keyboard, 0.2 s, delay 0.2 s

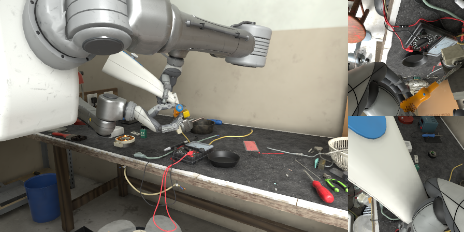R -40 167 978, -7 89 -46, -31 42 85, 3, tips 18 43 130, 25 65 133, 6 59 130, -11 66 129. L 9 186 893, 89 -34 30, -43 -85 30, 22, tips 15 -29 134, 25 -66 135, 7 -69 134, -11 -68 131. Camera 389, 0 22 98, 100 1 0

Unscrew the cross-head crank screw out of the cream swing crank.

R> x3 L> a6 r3 s1 i1 e2 x15
